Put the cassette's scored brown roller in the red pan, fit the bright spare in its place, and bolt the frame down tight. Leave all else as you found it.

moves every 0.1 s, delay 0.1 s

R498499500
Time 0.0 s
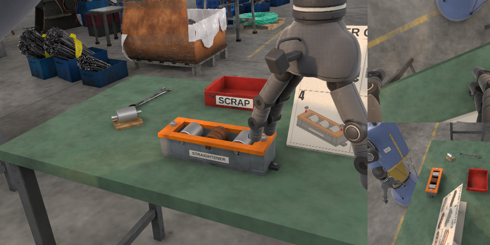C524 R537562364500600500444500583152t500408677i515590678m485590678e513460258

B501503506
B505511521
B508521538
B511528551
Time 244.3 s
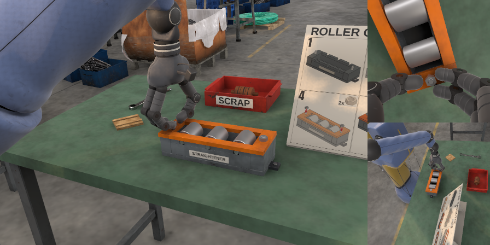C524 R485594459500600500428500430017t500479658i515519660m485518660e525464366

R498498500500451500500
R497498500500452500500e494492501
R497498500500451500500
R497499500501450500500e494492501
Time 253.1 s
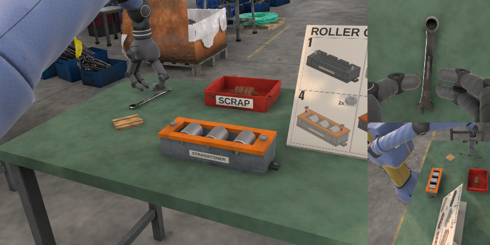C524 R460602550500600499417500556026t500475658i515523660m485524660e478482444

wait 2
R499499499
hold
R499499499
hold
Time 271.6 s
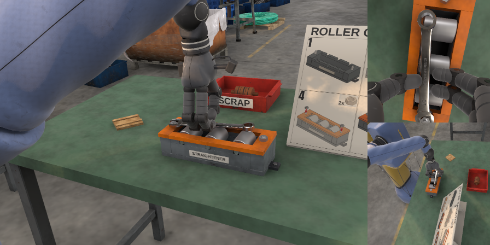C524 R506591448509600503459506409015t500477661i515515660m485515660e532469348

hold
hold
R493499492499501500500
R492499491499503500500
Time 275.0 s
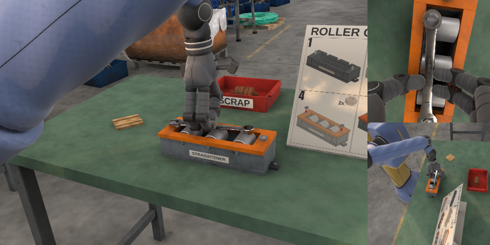C524 R506592449507600499459502409011t500483659i515515660m485516659e532470352

R499497501500498499500
R500497501
R502496500
R505496499
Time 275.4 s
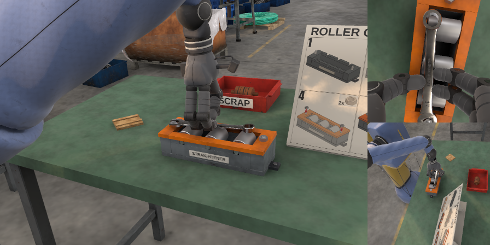C524 R507591450507600499460502408011t500483659i515516660m485516660e532469352

R507496499
R508496499
R507493499500500501500
R507490498501501503500
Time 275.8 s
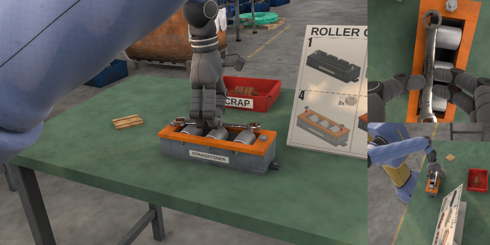C524 R510590449507600499460502408011t500483659i515516660m485516660e532469351

R509488493501504504500e505504480
R512489484501510505500e506506473
R516492474501518503500e508509464
R519496464500524501500e509513458
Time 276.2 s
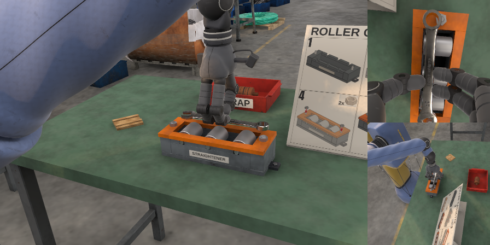C524 R515586445501600500451500413011t500483659i515516660m485516660e533470342

R522498457499528500500e509515454
R524499454499531500500e508517450
R525498453500532500500e505518449
R524498454500531500500e503519450
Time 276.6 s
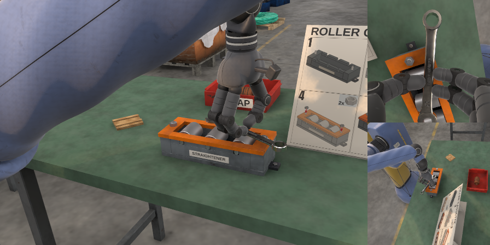C524 R525586426500600500419500441011t500483659i515516660m485516660e536476323

R524499455499528500500e502520453
R523499458499525500500e500520457
R519501464499523500500t500508494i500494498m500495498e499518464
R514503472499522499500
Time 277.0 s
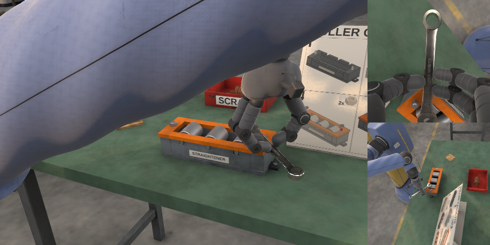C524 R535586408499600501403500477011t500483659i515516660m485516660e537484301

R508507483498517499500
R504510492499510499500
R501510497
R499509498
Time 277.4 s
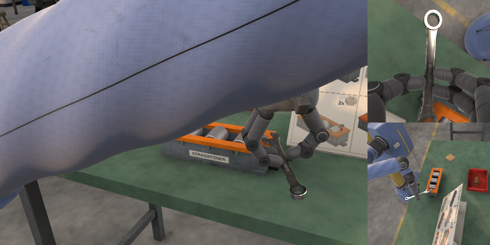C524 R539590401500600500400500498010t500484657i515516661m485517661e537490294

hold
hold
R499498501
hold
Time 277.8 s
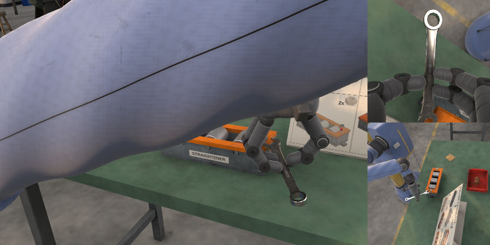C524 R539592401500600500400500498010t500484657i515516661m485517661e537491293

hold
hold
R498497500t500507497i500493496m500493496
hold
hold
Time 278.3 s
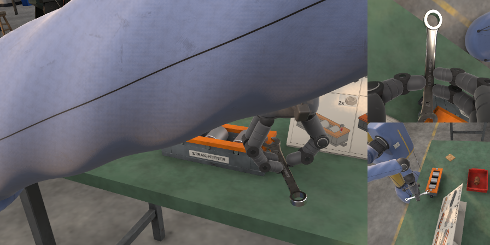C524 R539592401500600500400500498010t500484657i515516661m485517661e537491294

hold
R498499502500501502500
R498499503499501505500
R498499503499501506500
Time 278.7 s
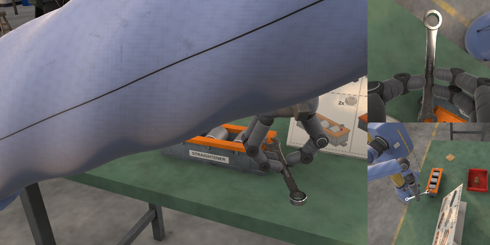C524 R538592401499600500400499498010t500484658i515516661m485517661e537491294

R498499503500501505500
R497499502500501503500
R498498501500500501500
hold
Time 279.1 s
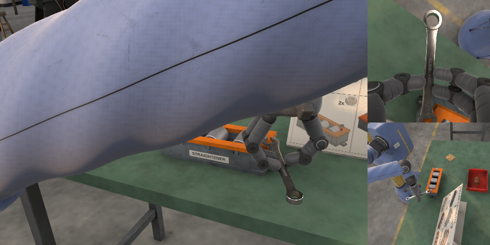C524 R538593402492600500400492500010t500484658i515516661m485517660e538492295

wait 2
R498498500
hold
R498498501500499500500
R498498502
R498499502
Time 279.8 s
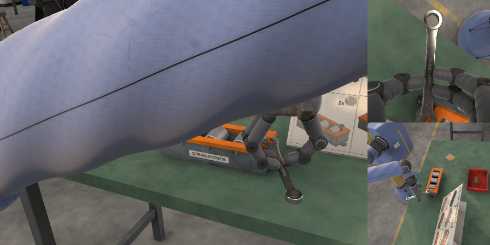C524 R538593403492600500400492499010t500484658i515516661m485517660e538492296

R499498502500499500500
R499498502
R496498502500502500500
hold
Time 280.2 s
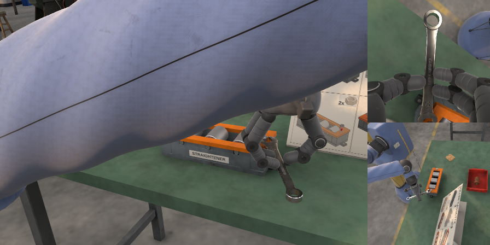C524 R538593404492600499400492498010t500484658i515516661m485517660e538491297

R499498502500499500500
hold
R498498502
R496498503500501500500
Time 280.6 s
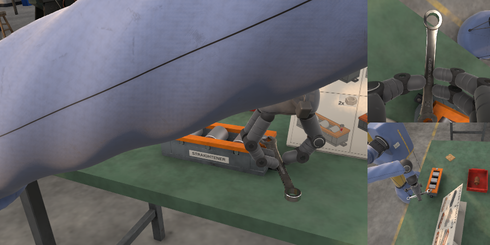C524 R537593404492600499400492498010t500483658i515516661m485517660e539491298

R496498504e500498502
R497498504
R497498504
R497498504
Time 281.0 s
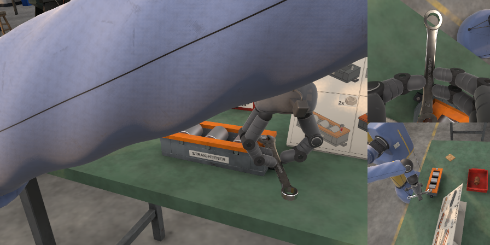C524 R537593406491600499400491499010t500483658i515516661m485516660e538490299

R497498505
R498498504
R498498502
hold
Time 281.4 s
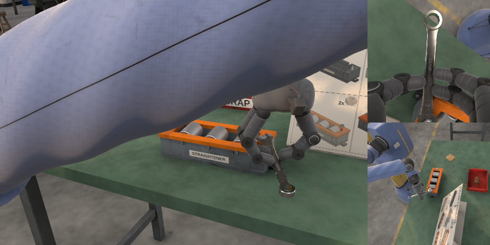C524 R536593408491600499400491499010t500483658i515516661m485516660e539489301

hold
hold
R493497500499506498500
R488496500498511497500
R486495501497513497500
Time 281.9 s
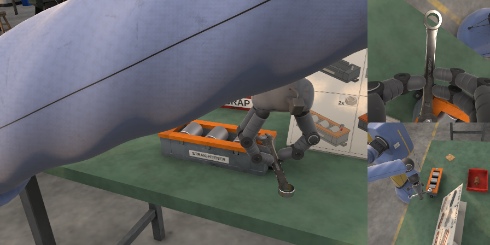C524 R535593408492600499400492502010t500483658i515516661m485516660e539489301

R486495502497514497500e498491510
R486495503496514498500e495483512
R486495503496513498500t500508495i500496498m500493497e493479514
R487497503498514498500t500503499i500497499m500496499e494485511
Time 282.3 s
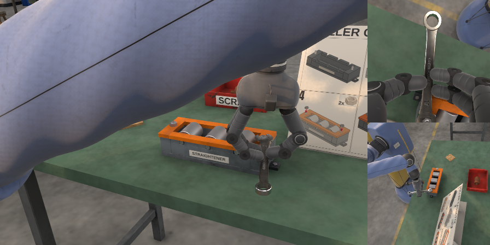C524 R530591408496600496403497523001t500488656i515510658m485513658e538484306

R488499503499514498500e499495506
R490498503500511498500t500500505i500498503m500498503
Rt500500504
R497498501500502500500t500501503m500497502
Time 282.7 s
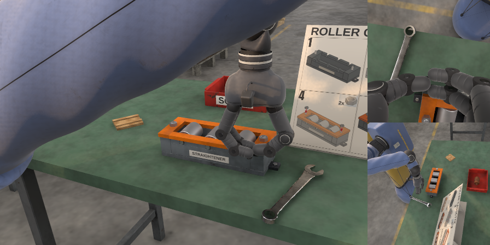C524 R526591410498600494409501541000t500491656i515508658m485509658e536479309

Rt500501499i500499499m500499499
Rt500505497i500496498m500496498
Rt500507496i500494497m500495497
R499496500t500504497i500496498m500497498
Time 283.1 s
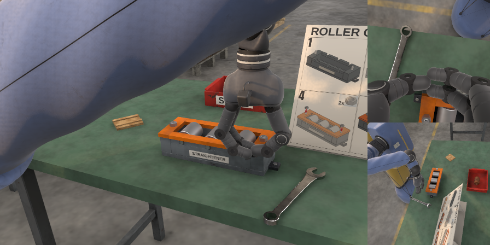C524 R525591410498600494409501542000t500492658i515506659m485507659e536479310

R499490500t500496500i500504500m500504500
R498482500t500488501i500511501m500511501
R498474500t500487501i500513501m500512501
R498474500t500490501m500509501e492487496
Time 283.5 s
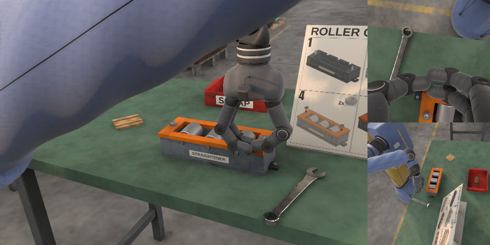C524 R525587410498600494409500542000t500489657i515509659m485510659e535478309

R499478500e491485498
R499487500e494490499
R499494500
hold
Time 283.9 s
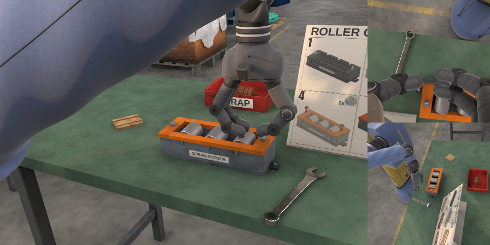C524 R525579410498600494409501542017t500480658i515519660m485519660e532473308

hold
hold
B496501499
B484503496
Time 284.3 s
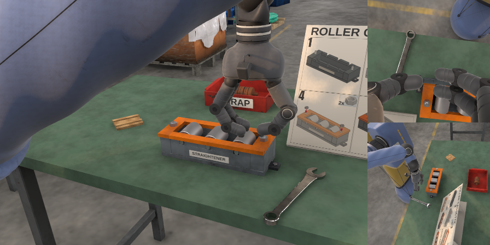C524 R525579410498600494409501542017t500479658i515519660m485519660e532472308

B468505491
B456507488
R496496498 B451509487
B453509487
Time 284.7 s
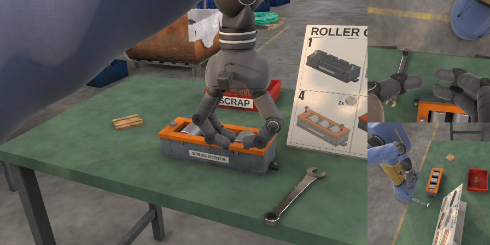C524 R514578396498600494410501545017t500479658i515519660m485519660e521472296

B462507489
B476504493
hold
hold
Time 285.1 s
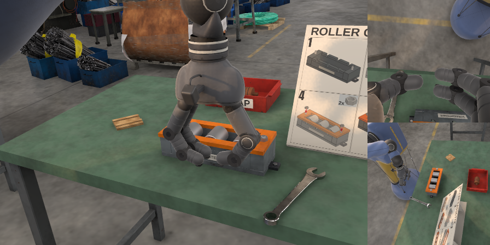C524 R504578385498600494412501547017t500479658i515519660m485519660e506472284

hold
hold
hold
hold
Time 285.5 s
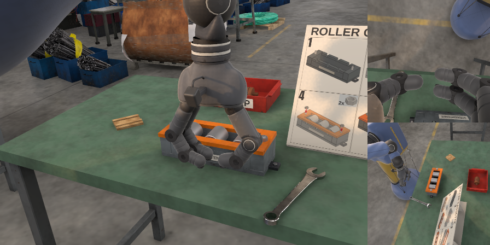C524 R505579385497600494412501547017t500479658i515519660m485519660e505472283

hold
hold
R504499502t500496500i500505500m500505500
R511499505500502500500
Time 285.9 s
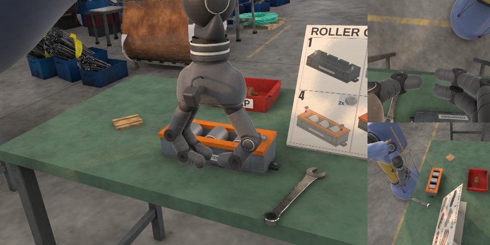C524 R505579385497600494412501547017t500479658i515519660m485519660e505472283

R522501510501503499500
R532503514501504499500
R540503517501505499500e506504514
R544504518502506499500e506504517
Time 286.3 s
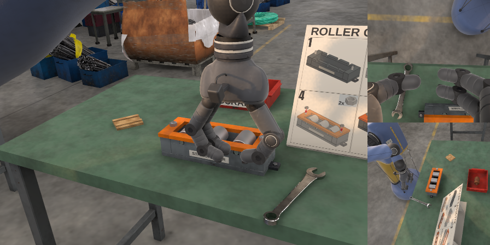C524 R516580390497600495414500551026t500475658i515524660m485523660e507474286

R546506519502506498500e507506518
R545510519502506498500e509509520
R541520517502507498500e511514519
R535529514502507497500e512519516
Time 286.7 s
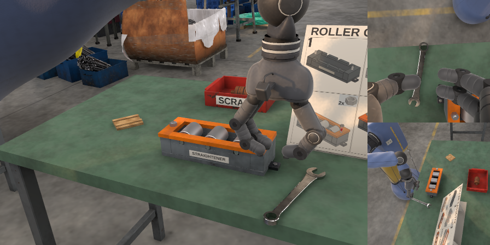C524 R536584398497600497419499559026t500475658i515524660m485524660e510475295

R524535510502506497500e512522510
R514535506502506498500e512522505
R506526503502504498500e509517501
R502517501
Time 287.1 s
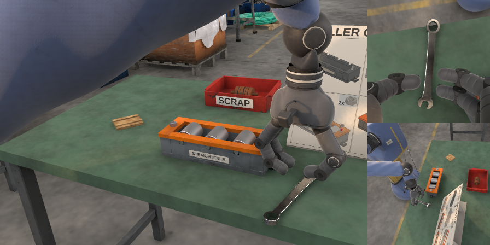C524 R546599401499600499425500566026t500475658i515524660m485524660e515482301

R499507500501501499500
hold
R499499500
hold
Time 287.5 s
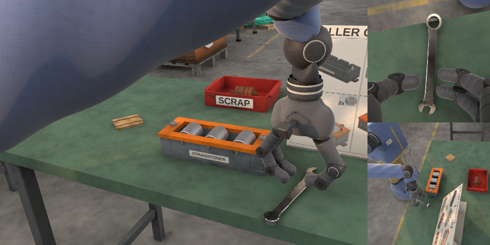C524 R546602401500600500425500567026t500475658i515524660m485524660e516485300

hold
hold
R498498499
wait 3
R499500500
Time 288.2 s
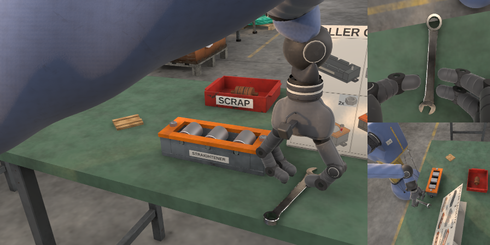C524 R546602401500600500425500567026t500475658i515524660m485524660e516485300

R499502500
R498504500
R498504500
R498504500
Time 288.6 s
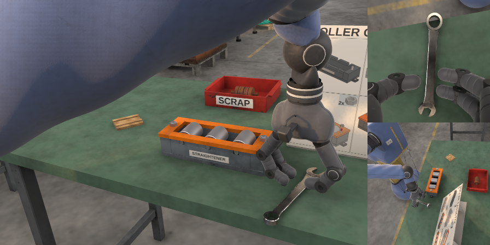C524 R546604401500600500425500567026t500475658i515524660m485524660e516486300

R499503500
R499504500
R498504500
R498504500
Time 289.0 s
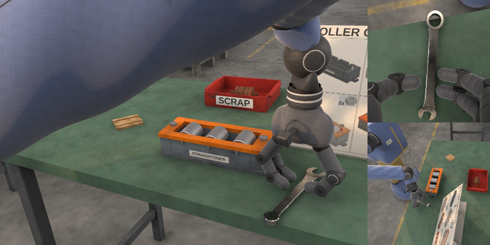C524 R546606401500600500425500567026t500475658i515524660m485524660e517487300

R499504500
R499504500
R498505500
R498504500e505512499
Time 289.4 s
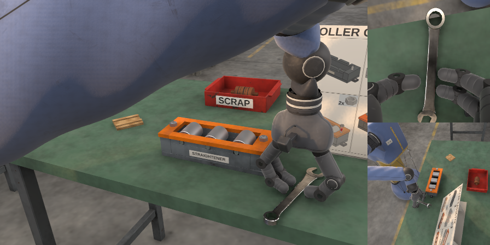C524 R546609401499600500425500567026t500475658i515524660m485524660e518489301

R499504500e506516497
R499504500e505514498
R499504500e504509500
R499498499e500500501
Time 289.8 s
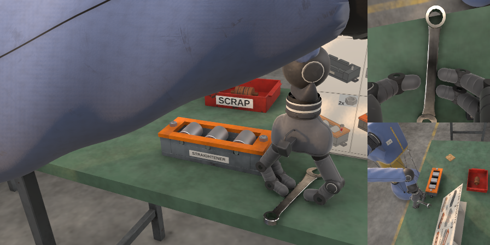C524 R546610401500600500425500567026t500475658i515523659m485523659e519493300

Rt500500501
R498498500
Rm500500501
hold
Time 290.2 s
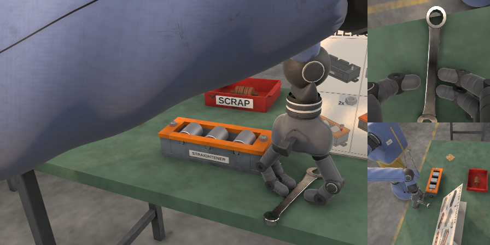C524 R546610401500600500425500567026t500475658i515524660m485524660e519492300

hold
R498498500t500505500i500495500m500495500
R498497500
R499496500i500495500m500495500
R499497500t500503500i500495500m500501500
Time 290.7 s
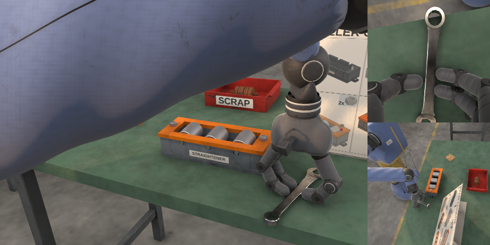C524 R546610401500600500425500567018t500479658i515520660m485520660e519492300

Rt500503500i500495500m500502500
Rt500503500i500500501
Rt500503500i500502500
Rt500500499i500499499m500499499
